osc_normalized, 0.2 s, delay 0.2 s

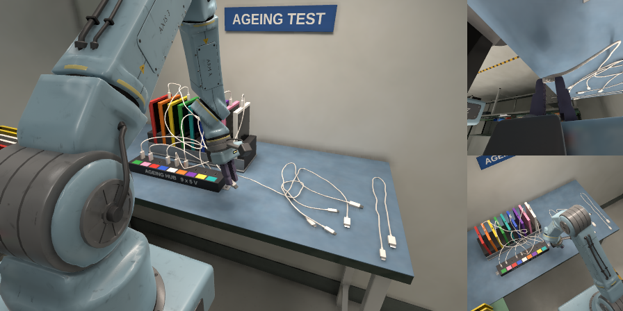R 478 -7 891, -12 -32 -94, 98 -21 -6, 14. Camera -77 -248 1271, 82 34 -45, 38 -92 0

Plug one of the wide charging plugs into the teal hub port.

[0.005, 0.083, 0.043, 0.329, -0.051, 0.051, 1.00]
